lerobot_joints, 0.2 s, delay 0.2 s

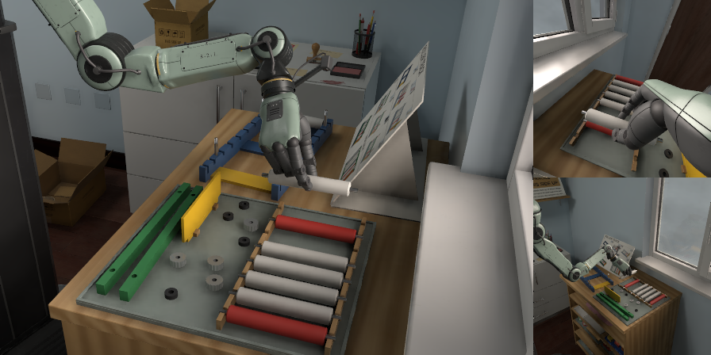R joints -25 26 80 -39 -88 104, 720 148 124, 41 14 -90, 26 -97 -3, 10, tips 20 35 148, 21 76 150, 9 54 75, -13 51 67. Torso joints 758. Base. Camera 1153 -718 668, -45 74 -49, 84 54 4
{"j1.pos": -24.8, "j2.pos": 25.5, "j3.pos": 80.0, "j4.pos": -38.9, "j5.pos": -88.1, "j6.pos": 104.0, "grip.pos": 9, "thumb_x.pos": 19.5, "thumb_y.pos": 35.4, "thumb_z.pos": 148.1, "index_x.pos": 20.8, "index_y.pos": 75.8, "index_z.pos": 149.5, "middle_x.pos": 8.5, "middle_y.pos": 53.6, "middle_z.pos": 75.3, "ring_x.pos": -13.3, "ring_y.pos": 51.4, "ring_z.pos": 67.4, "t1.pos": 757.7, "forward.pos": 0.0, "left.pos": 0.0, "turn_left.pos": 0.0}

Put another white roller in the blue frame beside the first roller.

{"j1.pos": -34.4, "j2.pos": 24.7, "j3.pos": 82.8, "j4.pos": -38.8, "j5.pos": -96.4, "j6.pos": 112.0, "grip.pos": 0, "thumb_x.pos": 21.5, "thumb_y.pos": 53.4, "thumb_z.pos": 143.1, "index_x.pos": 23.8, "index_y.pos": 57.8, "index_z.pos": 144.5, "middle_x.pos": 8.5, "middle_y.pos": 53.3, "middle_z.pos": 76.1, "ring_x.pos": -13.3, "ring_y.pos": 51.2, "ring_z.pos": 67.1, "t1.pos": 757.7, "forward.pos": 0.0, "left.pos": 0.0, "turn_left.pos": 0.0}
